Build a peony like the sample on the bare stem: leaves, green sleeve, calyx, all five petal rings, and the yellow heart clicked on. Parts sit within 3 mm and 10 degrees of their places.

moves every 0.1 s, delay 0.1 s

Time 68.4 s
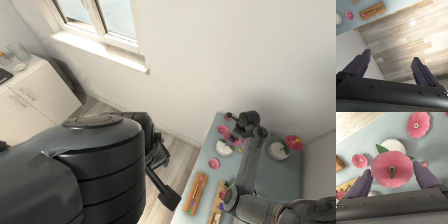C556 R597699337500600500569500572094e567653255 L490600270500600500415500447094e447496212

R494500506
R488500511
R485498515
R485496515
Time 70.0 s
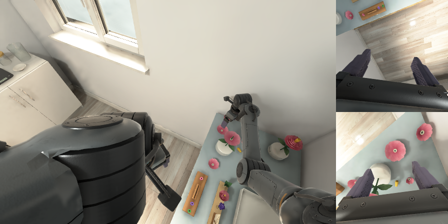C556 R599706366500600499581501559089e583643279 L490601270500600500415500447094e447496212

R500541501501505500500
R499529500501504500500
R499515500501503500500
R499505500
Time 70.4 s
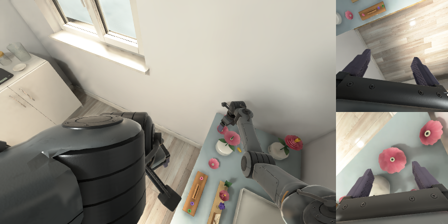C556 R600723368500600499585501553089e586640284 L490601270500600500415500447094e447496212

hold
hold
L500501500
R500504500e499504501 L500504500e500504500
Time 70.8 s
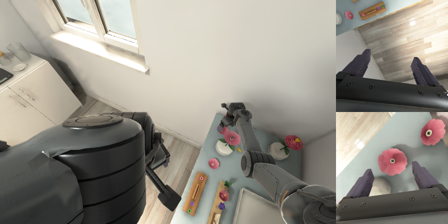C556 R600724368500600500586500552089e586640284 L490601270500600500415500447094e447496212

R500510500e499509501 L500509500e500510500
R500512500e500512500 L500511500e500512500
R500507500e500508500 L500507500e500508499
hold
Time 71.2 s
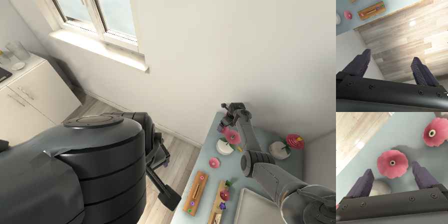C556 R597726366500600500586500552089e582641282 L487602268500600500415500447094e443497210

hold
hold
hold
R500505501
R500510502
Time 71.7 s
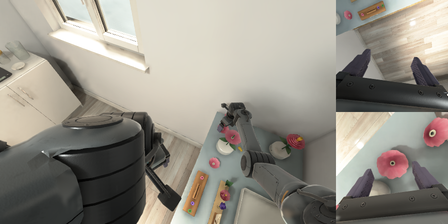C556 R597726366500600500586500552089e582641282 L487602268500600500415500447094e443497210

R500512501
R500510501
R500508500
R500506500
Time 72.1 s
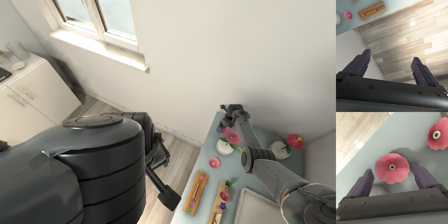C556 R597731366500600500586500552089e583639285 L487602268500600500415500447094e443497210

hold
R500501500
R500500500500500500497
R500500500500500500496
R500500500
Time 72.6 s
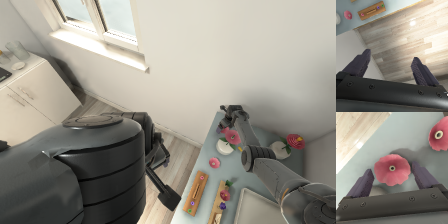C556 R597732366500600500586500552089e583638286 L487602268500600500415500447094e443497210

hold
R500500500500500500497
R500500500
R500500500500500500497
